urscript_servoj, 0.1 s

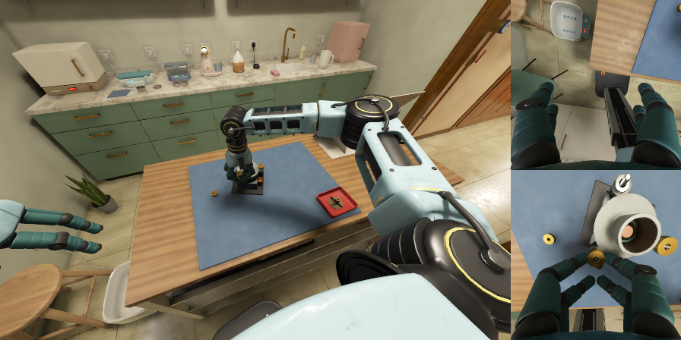R joints 96 42 -104 94 -86 80 -27, 506 -183 115, 0 0 -100, -21 -98 0, 18, tips 18 -16 131, 19 18 131, -19 9 128, -19 -9 128. L joints 131 63 -104 125 -62 98 -28, 352 213 296, 0 0 -100, 0 -100 0, 112, tips 19 66 131, 19 -66 131, -19 -66 131, -19 66 131. Torso joints 739. Base. Head -28 47. Camera 124 -38 579, 60 -33 -73, -47 -88 0
servoj([1.6821, 0.7314, -1.8071, 1.6386, -1.5030, 1.3998, -0.4647]) # right
rq_move(214) # right
set_thumb([0.018, -0.016, 0.131]) # right
set_index([0.019, 0.018, 0.131]) # right
set_middle([-0.019, 0.009, 0.128]) # right
set_ring([-0.019, -0.009, 0.128]) # right
servoj([2.2846, 1.0914, -1.8094, 2.1843, -1.0775, 1.7126, -0.4810]) # left
rq_move(0) # left
set_thumb([0.019, 0.066, 0.131]) # left
set_index([0.019, -0.066, 0.131]) # left
set_middle([-0.019, -0.066, 0.131]) # left
set_ring([-0.019, 0.066, 0.131]) # left
set_torso([0.739])
set_base([0.000, 0.000, 0.0000])
set_head([-0.4941, 0.8121])

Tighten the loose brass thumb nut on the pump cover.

servoj([1.6788, 0.6956, -1.8035, 1.6069, -1.4978, 1.4031, 0.0275]) # right
rq_move(248) # right
set_thumb([0.018, -0.001, 0.125]) # right
set_index([0.019, -0.004, 0.122]) # right
set_middle([-0.019, -0.002, 0.123]) # right
set_ring([-0.019, 0.002, 0.123]) # right
set_base([0.000, 0.000, -0.0001])
set_head([-0.4914, 0.8123])
